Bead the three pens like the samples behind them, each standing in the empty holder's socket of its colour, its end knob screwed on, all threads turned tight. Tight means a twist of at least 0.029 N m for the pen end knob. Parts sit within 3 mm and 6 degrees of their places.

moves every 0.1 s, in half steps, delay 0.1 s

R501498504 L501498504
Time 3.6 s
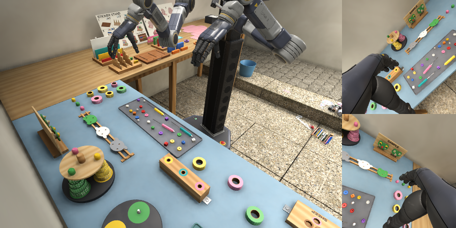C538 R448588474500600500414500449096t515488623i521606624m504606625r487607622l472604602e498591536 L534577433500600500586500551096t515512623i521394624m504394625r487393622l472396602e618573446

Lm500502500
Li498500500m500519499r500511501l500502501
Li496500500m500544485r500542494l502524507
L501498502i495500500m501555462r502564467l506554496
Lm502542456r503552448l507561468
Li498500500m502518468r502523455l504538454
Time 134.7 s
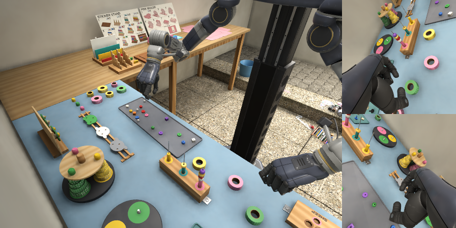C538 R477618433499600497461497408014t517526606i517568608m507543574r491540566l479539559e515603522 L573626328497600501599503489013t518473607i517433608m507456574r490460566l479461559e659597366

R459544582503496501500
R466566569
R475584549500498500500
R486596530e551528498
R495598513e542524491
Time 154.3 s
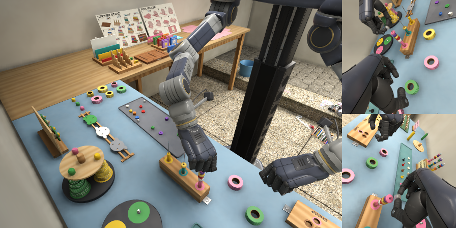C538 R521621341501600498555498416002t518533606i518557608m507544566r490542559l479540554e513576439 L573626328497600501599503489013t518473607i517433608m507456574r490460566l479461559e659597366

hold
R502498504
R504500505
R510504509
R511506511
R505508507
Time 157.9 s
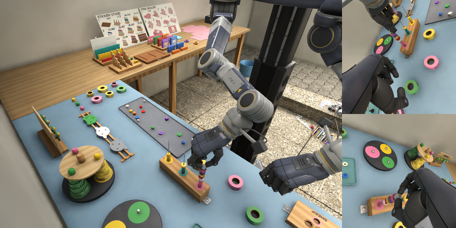C538 R523626344497600500401497486002t517534606i519557608m507545563r490543556l478541552e540580427 L573626328497600501599503489011t517472606i518435607m507456574r490460565l479461559e659597366

R500498504t500497500i500503500 Lt500497499i500503499m500500498r500500498l500500498
Rt501496500i500504500 Lt500501501i500499501m500500502r500500501l500500501
Rt500495501i499507500m500499503r500499502l500499502
Rt500498500m500498506r500500504l500499504
Rm500498508r500499504l500499503
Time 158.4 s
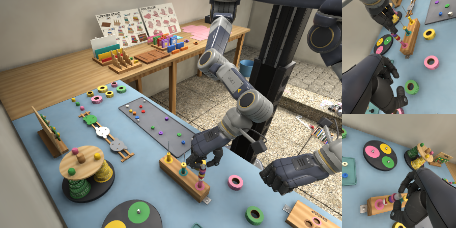C538 R523626344497600500401497486011t517528607i518564608m507544566r490542558l478540553e540580427 L573626328497600501599503489010t517471606i518435608m506457574r490460566l479461559e659597366

Rm499499507r500497504l501498503
Rr500497504l501498503
Rm500500503r500499505
hold
R500490504500496500500r500500502l500500501
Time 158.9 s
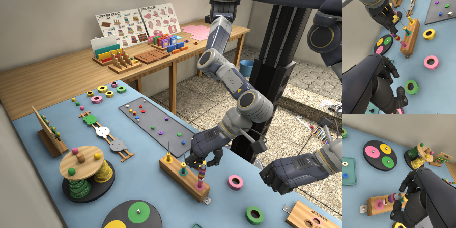C538 R523626344497600500401497486010t517529606i518566608m506543574r490540565l479538558e540580427 L573626328497600501599503489010t517471606i518435608m506456574r490460566l479461559e659597366

R500478504500490500500r500500501l500500501
R496472510500484500500 L490496506498502501500
R490472524500478500500l500501501 L470494512498504501500
R484482539500474500500 L447490518499506498500
R476496558500470500500 L425486523499508498500e455480460
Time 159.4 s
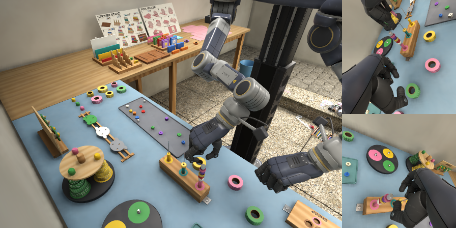C538 R521620349497600499405497470010t517529606i518566608m507543574r490540566l478539559e531586433 L566625330497600501599503486010t517471606i518435608m506456574r490460566l479461559e655596363

R472504568500464500500 L412484528500508500500e445478458
R471504571500464500500 L409484532500508500500e438480461
R473504570500464500500e455546580 L408484530498510501500e431480464
R475504569500462500500 L408482530499510503500e426478468
R475504569500462500500 L408482530499508503500e424476473
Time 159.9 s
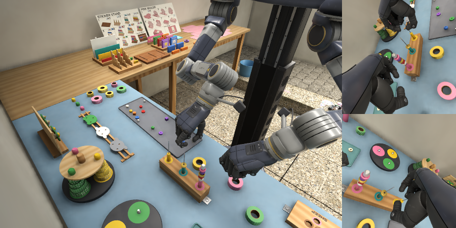C538 R513621367497600498421497439010t517529606i518566608m507543574r490540566l478539559e518601456 L541621337498600501597502477010t517471606i518435608m506456574r490460566l479461559e637590352

R473504570499464498500 L412484528498508501500e422474479
R473504570502464499500 L426486525500508500500e431478486
R473504570502464499500 L445490519e449484493
R473506570500464500500 L469494513499502503500
R475506569500464500500 L490496506
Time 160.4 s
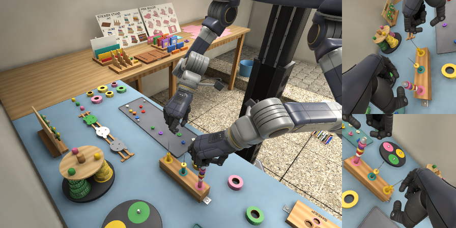C538 R505623386499600497447497415010t517529606i518566608m507543574r490540566l478539559e517611479 L523618343498600501596503471010t517471606i518435608m506456574r490460566l479461559e622585349

R475504569500464500500
R475504569500462500500 L503500501500500500500
R473506570501462502500
R472506568503464501500
R472504568502464499500
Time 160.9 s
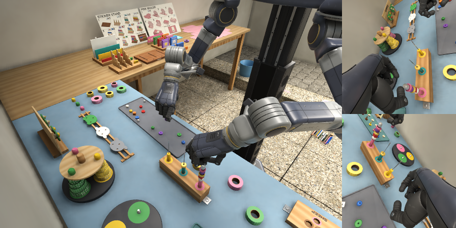C538 R498624405499600497480497402010t517529606i518566608m507543574r490540566l478539559e523615495 L522618343497600501596503471010t517471606i518435608m506456574r490460566l479461559e621585349

R474504567500464500500
R479504559500468500500e495496530
R486504543502476499500e490492522
R489502526503486501500
R496500512
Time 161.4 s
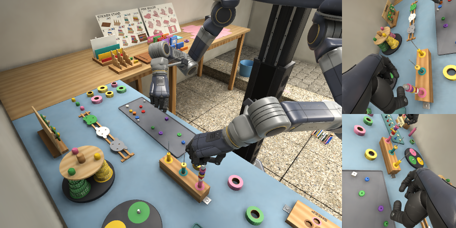C538 R493626419500600497505497400010t517529606i518566608m507543574r490540566l478539559e523615502 L522618343497600500596503471010t517471606i518435608m506456574r490460566l479461559e621585349

hold
R503500501500500500500 L503498501
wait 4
R502500499
hold
hold
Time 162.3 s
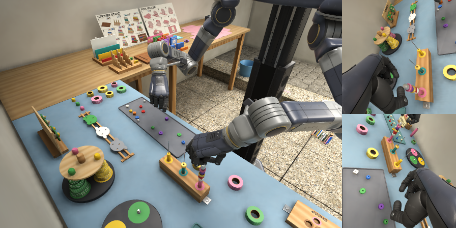C538 R493626419500600497506497400010t517529606i518566608m507543574r490540566l478539559e523615502 L523618343497600501596503471010t517471606i518435608m506456574r490460566l479461559e622585349

hold
L500514500
L502528499
L502534499
L502530499
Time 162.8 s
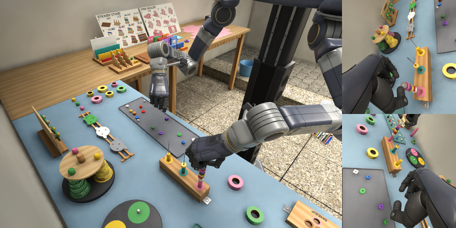C538 R493626419500600497506497400010t517529606i518566608m507543574r490540566l478539559e523615502 L523623342497600501596503471010t517471606i518435608m506456574r490460566l479461559e622587350

L502518499
hold
L501498502
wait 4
L502496504
hold
